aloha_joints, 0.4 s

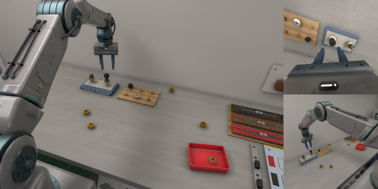R joints -13 59 -5 54 4 68 -14, 729 124 949, -1 -1 -100, -38 93 -1, 42. Torso joints 558. Base. Camera -73 -326 1435, 77 26 -58, 33 -94 3
[-0.227, 1.031, -0.093, 0.938, 0.077, 1.187, -0.237, 0.39, 0.558, 0.000, 0.000, 0.000]

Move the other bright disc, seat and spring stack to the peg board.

[-0.348, 1.059, -0.094, 0.906, 0.083, 1.193, -0.117, 0.39, 0.558, 0.000, 0.000, 0.000]
